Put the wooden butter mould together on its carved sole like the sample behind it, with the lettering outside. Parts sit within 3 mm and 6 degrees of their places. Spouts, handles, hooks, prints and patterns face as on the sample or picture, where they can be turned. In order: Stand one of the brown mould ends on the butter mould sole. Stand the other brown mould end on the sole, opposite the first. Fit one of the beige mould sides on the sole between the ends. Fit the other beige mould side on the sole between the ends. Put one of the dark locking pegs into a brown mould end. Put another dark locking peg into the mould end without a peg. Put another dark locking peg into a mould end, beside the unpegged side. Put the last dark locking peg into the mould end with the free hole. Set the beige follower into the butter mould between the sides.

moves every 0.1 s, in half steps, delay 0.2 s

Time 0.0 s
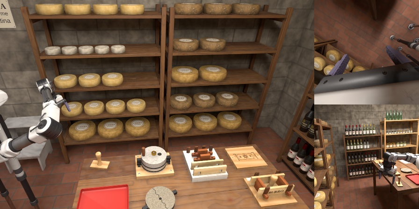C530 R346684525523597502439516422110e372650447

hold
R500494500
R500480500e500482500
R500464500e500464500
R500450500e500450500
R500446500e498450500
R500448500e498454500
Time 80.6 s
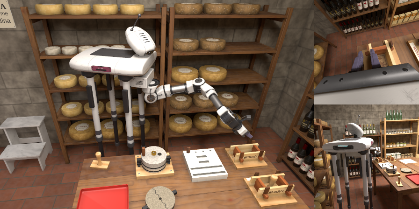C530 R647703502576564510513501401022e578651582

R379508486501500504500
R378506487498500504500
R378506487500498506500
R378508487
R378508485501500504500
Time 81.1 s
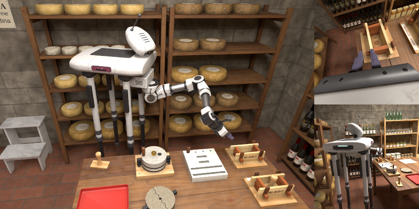C530 R614704499574566509512500401022e577646582

R378506485498500504500
R376506486500500506500
R376506486
R378506485501500504500e486492438
R379506483e475470432
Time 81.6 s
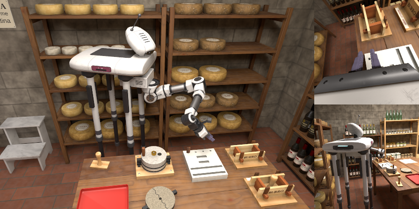C530 R583705496572569509512501401022e576646572

R382512486498500504500e471472430
R392524488e477500428
R425550493501498504500e490528443
R461572494e492524454
R487570498e489506470
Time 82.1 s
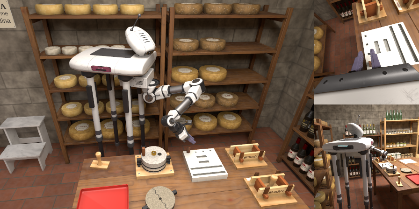C530 R557710493570570509512501401022e571644556

R496550498e491498481
R499526498e499504493
R500510500
hold
R500500500500502500478
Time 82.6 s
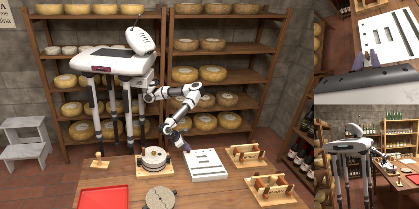C530 R555721493570571510513501401022e569645551

hold
R500500500
hold
hold
hold
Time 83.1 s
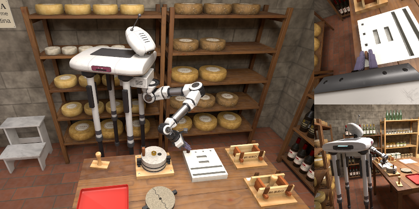C530 R555721493570571509512501401007e569645551

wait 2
R500480497
R499458496
R499436496
R503424497
R517412501
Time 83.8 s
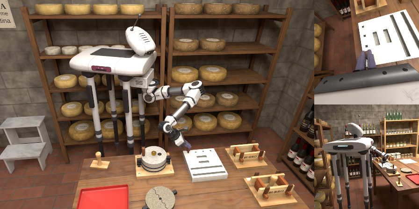C530 R555716493570571510512502401007e569643552

R536410505
R569436512
R595470515
R612494516
R615500516
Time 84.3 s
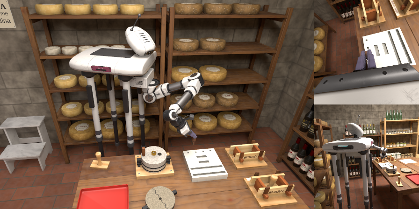C530 R564698494570571510512501401007e568633562

R615500516e522526555
R615500516e526540554
R615502516e521536548
R614500518
R612500516
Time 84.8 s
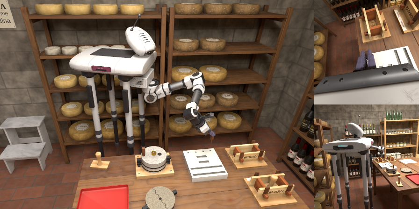C530 R593697497570571510512501401007e573637577

R612500516
R614500515
R607506516
R576526505499498498500
R540546497
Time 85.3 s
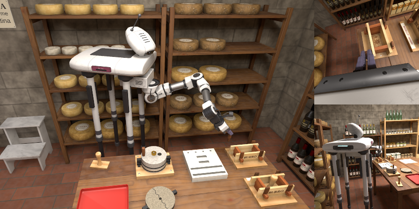C530 R622698501570571510512502401007e576642585

R513548491
R503538492
R499520496
R499508498
hold
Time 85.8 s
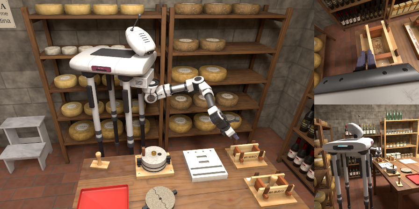C530 R630707500570571510513501401007e578648584

hold
R502500499
R500500494498502501500
R502504493
R500508497
R500512500
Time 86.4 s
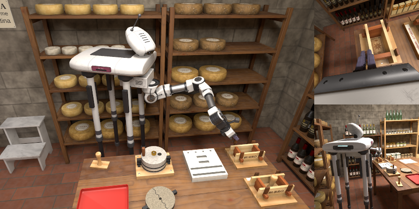C530 R630707500570571509512500401007e578649583

R499512498
R500512500
R500514500
R500518500
R500518500
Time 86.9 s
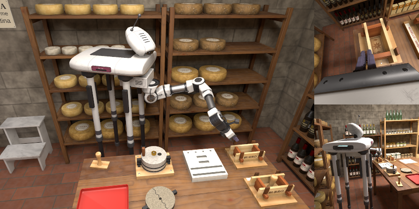C530 R630710499570571509512500401007e578650583

R500520500
R500520500
R502522499
R502522499
R502522499
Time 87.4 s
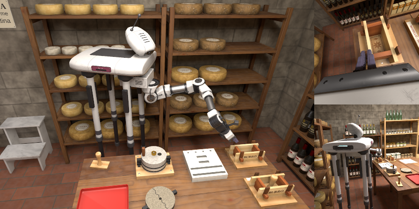C530 R630713500570571509512500401007e579652583

R499520498
R499520498
R500520500
R500522500
R500518500
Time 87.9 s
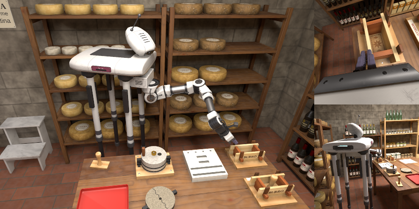C530 R630716500570571509512500401007e579653582

hold
hold
R500508500
R498502501500500500512
R498500501
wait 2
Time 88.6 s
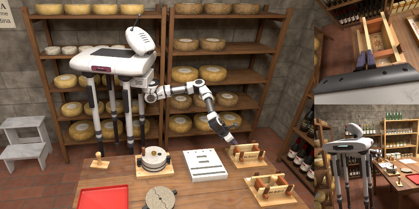C530 R629716500571570509512500401007e579653583

hold
hold
R500496500
R500476500
R500450500
R497418500
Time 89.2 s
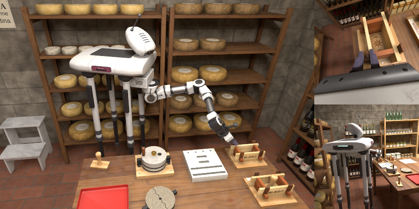C530 R629716500570570509512500401019e579653583

R492398497500502500500
R469396492500508500500e490466516
R443408486500514500500e493476519
R415438481500520500500
R398466477499524498500
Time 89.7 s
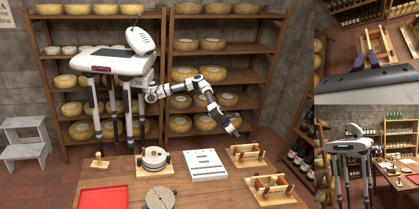C530 R627697499571570507510500401019e577645585

R387488474499528498500
R384498474500528500500e505516503
R384502474500528500500e509526495
R384504474500528500500e506516489
R383500472499528498500
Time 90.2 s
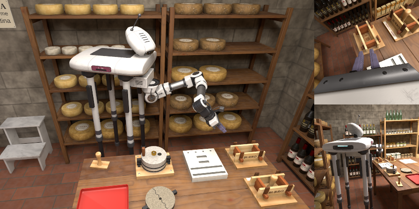C530 R599687493571570490487499401019e576643588

R380500472499528498500
R383500472499530498500
R384502474500530500500
R383500472500528500500
R380500472500528500500
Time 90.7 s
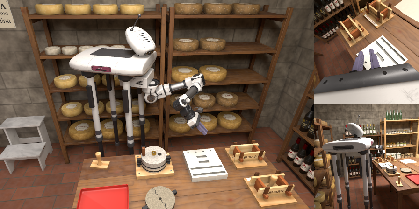C530 R572687487567569473465498406019e576642583

R381500473500528500500
R383500475500528500500
R381500473499528498500
R381502473499530498500
R381500476498530501500
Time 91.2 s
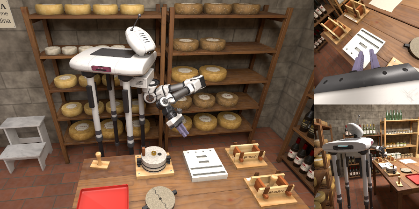C530 R543687481559568457443498418019e573640569

R381500479498530501500
R379500483499528498500
R378500487499530498537
R376500492500530500500
R377500496500530500500
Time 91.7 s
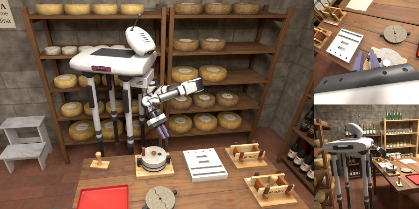C530 R513687476547567443424498435019e565637550

R378500500499530498500
R378500506499530498500
R379500510500530500500e443518425
R380500514500532500500e440536422
R378502516500532500500e434528427
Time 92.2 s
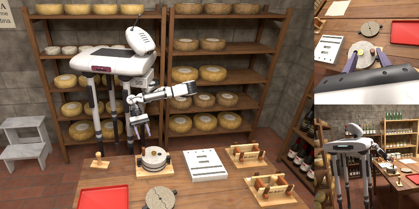C530 R482687475532566432410499457056e551633532

R377500517499530498500e423504439
R377498517497530500500
R378500519497532500500
R378500519500532500500
R380502517500530500500
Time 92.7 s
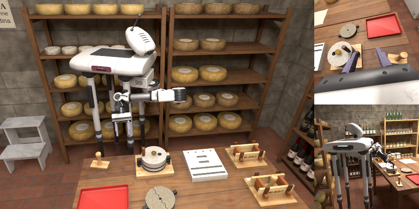C530 R451687480514565426402500482056e533637515

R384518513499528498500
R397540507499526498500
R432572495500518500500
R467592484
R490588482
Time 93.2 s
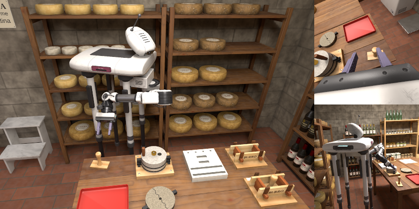C530 R420692484494565424400501509056e509639505

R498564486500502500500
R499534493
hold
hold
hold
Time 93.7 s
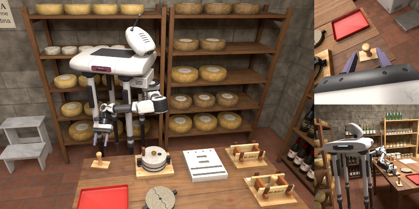C530 R418708481492565424401501511056e507646502

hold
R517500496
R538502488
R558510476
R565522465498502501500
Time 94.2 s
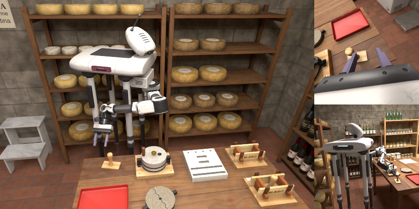C530 R420708480492565424401501511056e511647503

R545538458
R517546459
R498542464
R497534476
R499516487
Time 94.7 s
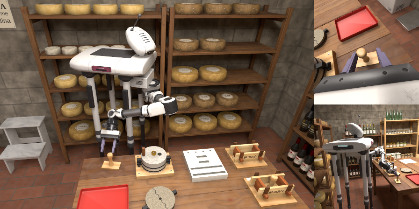C530 R430714472491564424401500512056e521650505

R499504496
hold
R500500500500500500460
R500500500500500500460
R500500500500500500460
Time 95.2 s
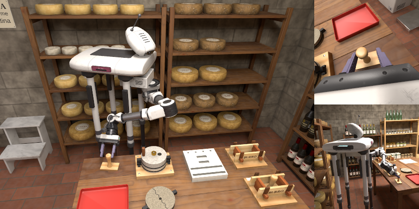C530 R429719469491565424401500512056e521653504

R500500500
hold
R498500501501500502460
R500500500500500500469
R500500500
R500500500500500500500
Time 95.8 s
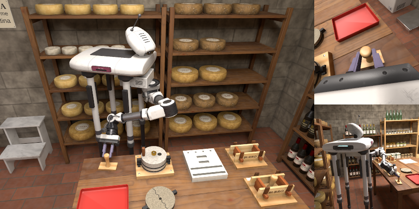C530 R429719469491565424401500512031e521653504

hold
hold
hold
hold
R500500500500500500526
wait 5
